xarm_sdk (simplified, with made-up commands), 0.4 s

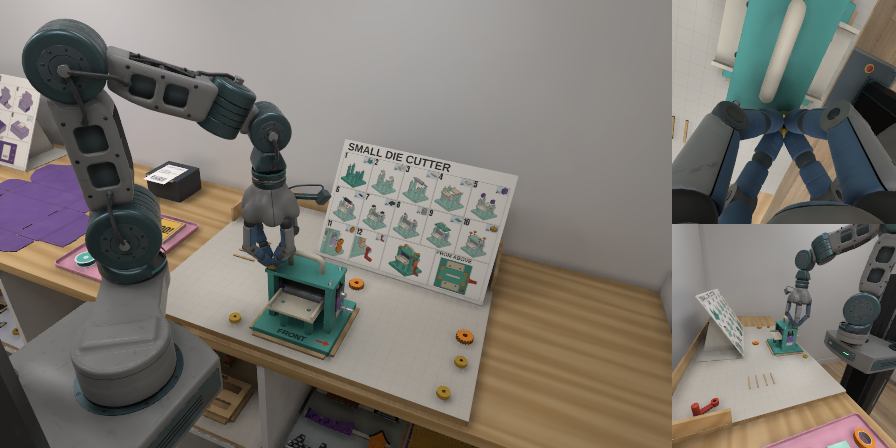R 362 -73 180, 1 -1 -100, -93 37 -1, 8, tips 0 -14 158, 14 0 157, 0 13 157, -14 0 157. Base. Camera -269 -471 711, 78 33 -52, 42 -91 5
arm.set_servo_cartesian([361.6, -73.5, 179.7, -179.5, -0.1, -111.8])
arm.set_gripper_position(43)
arm.move_thumb(0.0, -13.8, 157.5)
arm.move_index(13.6, 0.0, 157.0)
arm.move_middle(0.0, 13.3, 157.1)
arm.move_ring(-13.9, 0.0, 157.3)
base.move(0.0, 0.0, 0.0)

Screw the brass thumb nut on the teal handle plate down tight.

arm.set_servo_cartesian([361.6, -73.3, 181.8, -179.7, -0.1, -113.4])
arm.set_gripper_position(44)
arm.move_thumb(0.0, -13.1, 157.4)
arm.move_index(13.1, 0.0, 157.5)
arm.move_middle(0.0, 13.3, 158.1)
arm.move_ring(-12.8, 0.0, 156.5)
base.move(0.1, 0.0, 0.0)
